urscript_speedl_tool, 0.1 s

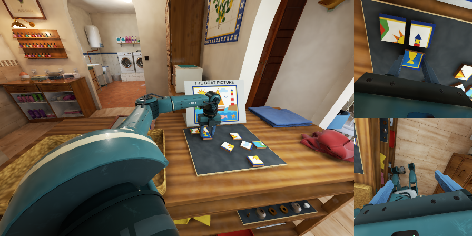R 392 45 -92, 0 100 0, 55 0 -84, 110. L 167 407 528, 1 100 0, 100 -1 8, 49. Base. Head 57 30. Camera 443, 0 50 87, 100 0 0

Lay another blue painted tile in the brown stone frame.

speedl(in_tool([0.000, 0.000, 0.000, 0.00, 0.00, 0.00]), a=5) # right
rq_move(0) # right
speedl(in_tool([0.016, -0.077, -0.146, -0.02, 0.00, 0.20]), a=5) # left
rq_move(154) # left
set_base([0.000, 0.000, 0.00])
set_head([0.00, 0.00])
